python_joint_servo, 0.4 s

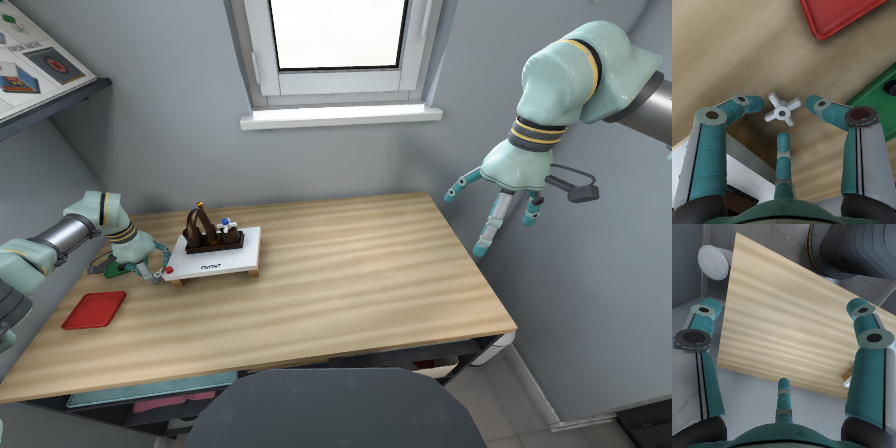R joints 105 54 -83 110 -123 133 100, 439 -281 321, 0 0 -100, 0 100 0, 142, tips 0 -82 147, 71 41 147, -71 41 147. L joints 65 53 -70 54 -132 97 63, 539 529 31, -1 1 -100, -6 100 1, 54, tips 0 36 147, 30 -18 147, -30 -18 147. Torso joints 427. Base. Camera 109 0 627, 72 -1 -69, -1 -100 0
right.servo_j([1.840, 0.940, -1.446, 1.915, -2.152, 2.317, 1.739])
right.gripper.move(0.142)
right.move_thumb(0.000, -0.082, 0.147)
right.move_index(0.071, 0.041, 0.147)
right.move_middle(-0.071, 0.041, 0.147)
left.servo_j([1.136, 0.928, -1.225, 0.938, -2.297, 1.701, 1.096])
left.gripper.move(0.054)
left.move_thumb(0.000, 0.036, 0.147)
left.move_index(0.030, -0.018, 0.147)
left.move_middle(-0.030, -0.018, 0.147)
torso.move(0.427)
base.move(0.000, 0.000, 0.000)

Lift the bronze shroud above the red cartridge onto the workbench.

right.servo_j([1.837, 0.941, -1.446, 1.915, -2.152, 2.314, 1.740])
left.servo_j([1.284, 0.935, -1.239, 1.046, -2.382, 1.918, 1.087])
left.gripper.move(0.052)
left.move_thumb(0.000, 0.034, 0.147)
left.move_index(0.029, -0.017, 0.147)
left.move_middle(-0.029, -0.017, 0.147)
torso.move(0.428)
